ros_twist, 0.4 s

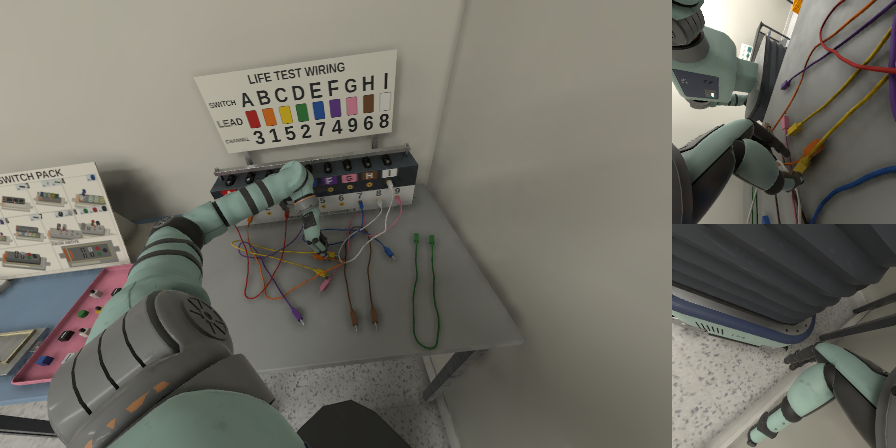R 57 -299 383, -21 -43 -88, 50 72 -47, 81, tips 13 -10 103, 18 89 104, 3 90 105. L 390 369 883, 24 -32 -92, 74 67 -5, 13, tips 13 -21 105, 13 -57 106, 5 -37 62. Base. Head 41 37. Camera 138 58 1346, 51 52 -69, 65 -76 -10

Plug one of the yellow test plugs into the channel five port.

right_twist: {linear: {x: 0.000, y: 0.000, z: 0.000}, angular: {x: 0.00, y: 0.00, z: 0.00}}
right_gripper: {position: 0.081}
right_thumb: {thumb_x: 0.000, thumb_y: 0.000, thumb_z: 0.000}
right_index: {index_x: 0.000, index_y: 0.000, index_z: 0.000}
right_middle: {middle_x: 0.000, middle_y: 0.000, middle_z: 0.000}
left_twist: {linear: {x: 0.001, y: -0.002, z: -0.031}, angular: {x: 0.06, y: -0.07, z: -0.19}}
left_gripper: {position: 0.013}
left_thumb: {thumb_x: 0.000, thumb_y: 0.000, thumb_z: 0.000}
left_index: {index_x: 0.000, index_y: 0.000, index_z: 0.000}
left_middle: {middle_x: 0.000, middle_y: 0.000, middle_z: 0.000}
cmd_vel: {linear: {x: 0.000, y: 0.000}, angular: {z: 0.000}}
head: {pan: 0.00, tilt: 0.00}
